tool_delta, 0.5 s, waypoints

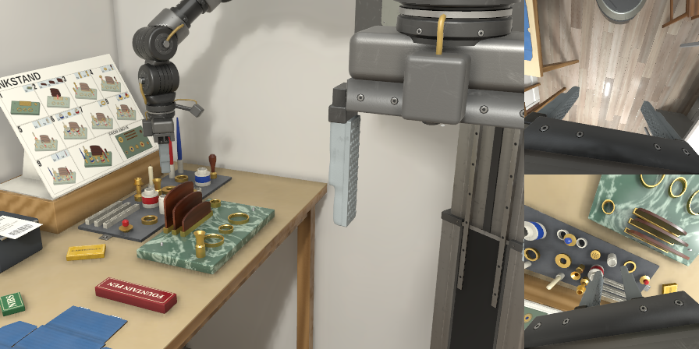R -238 466 1358, 0 100 0, 22 0 -98, 32. L 110 164 359, 0 100 0, 89 1 -45, 110. Base. Camera 1398, 0 34 94, 100 1 0

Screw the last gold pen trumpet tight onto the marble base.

R484403530500500500500 L500500500 B500500500
